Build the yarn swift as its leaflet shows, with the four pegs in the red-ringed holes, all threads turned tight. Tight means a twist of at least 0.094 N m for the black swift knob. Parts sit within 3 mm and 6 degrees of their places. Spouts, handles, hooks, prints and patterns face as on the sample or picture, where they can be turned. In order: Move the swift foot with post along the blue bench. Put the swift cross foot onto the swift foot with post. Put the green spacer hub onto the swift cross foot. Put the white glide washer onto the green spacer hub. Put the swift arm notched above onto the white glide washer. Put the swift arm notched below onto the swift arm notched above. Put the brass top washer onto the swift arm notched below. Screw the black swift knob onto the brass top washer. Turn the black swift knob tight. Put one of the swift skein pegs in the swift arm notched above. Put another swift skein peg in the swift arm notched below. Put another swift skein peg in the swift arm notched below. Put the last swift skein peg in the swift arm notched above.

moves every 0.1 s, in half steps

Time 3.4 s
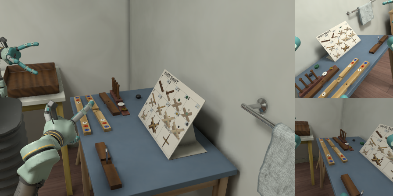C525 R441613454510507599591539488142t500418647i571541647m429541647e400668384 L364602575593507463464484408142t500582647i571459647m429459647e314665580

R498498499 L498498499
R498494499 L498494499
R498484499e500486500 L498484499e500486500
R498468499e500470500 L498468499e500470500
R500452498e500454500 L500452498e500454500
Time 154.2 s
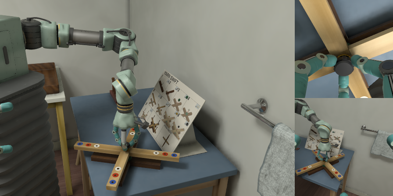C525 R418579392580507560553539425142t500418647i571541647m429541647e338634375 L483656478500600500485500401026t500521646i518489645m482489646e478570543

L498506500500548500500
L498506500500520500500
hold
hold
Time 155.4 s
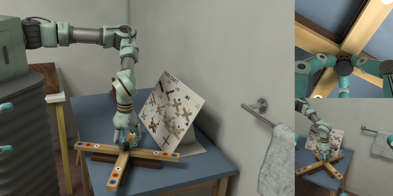C525 R418579392580507560553539425142t500418647i571541647m429541647e338634375 L483656478500600500436500423026t500521646i518489645m482489646e478566541

hold
L498506500500546500500
L498506500502584500500
L498506500502582500500
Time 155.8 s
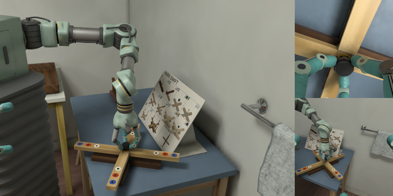C525 R418579392580507560553539425142t500418647i571541647m429541647e338634375 L483656478500600500418500442026t500521646i518489645m481489646e479565541

hold
L497506503500520500500i477516486m525517484
hold
hold
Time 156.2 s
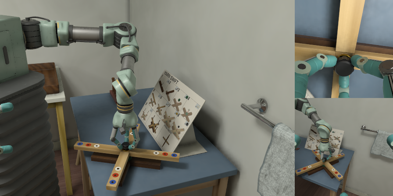C525 R418579392580507560553539425142t500418647i571541647m429541647e338634375 L483656478500600500411500455026t500521646i518489645m481489646e479563540

hold
L496506501500520500500
L496506501500536500500
L496506501500536500500
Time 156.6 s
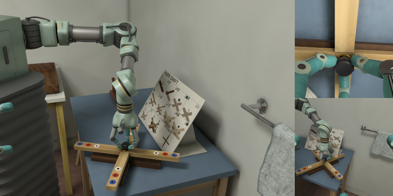C525 R418579392580507560553539425142t500418647i571541647m429541647e338634375 L483656478500600500406500465026t500521646i517489645m481489646e479563540

hold
hold
hold
hold
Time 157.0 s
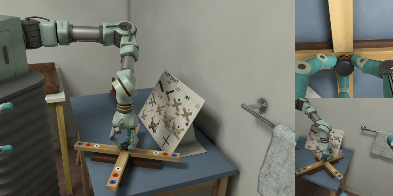C525 R418579392580507560553539425142t500418647i571541647m429541647e338634375 L483656478500600500404500471026t500521646i517489645m481489646e479562539

L497506503500520500500
L497506503500536500500
L497506503500536500500
hold
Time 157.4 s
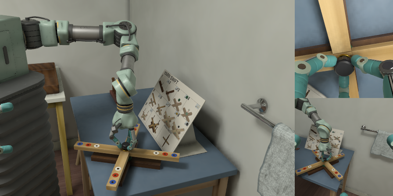C525 R418579392580507560553539425142t500418647i571541647m429541647e338634375 L483656478501600500401500486026t500521646i517489645m481489646e479562539

hold
Li478516486m525516484
hold
hold
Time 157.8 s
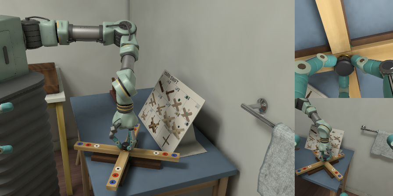C525 R418579392580507560553539425142t500418647i571541647m429541647e338634375 L483656478500600500401500488026t500521646i518489645m481489646e479561539

L496506501500546500500
L496506501502582500500
L497506503502580500500
L497506503502550500500
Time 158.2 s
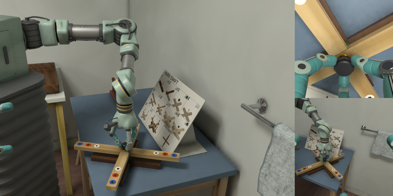C525 R418579392580507560553539425142t500418647i571541647m429541647e338634375 L483656478501600500403501523026t500521646i518489645m481489646e479560538

hold
hold
hold
hold
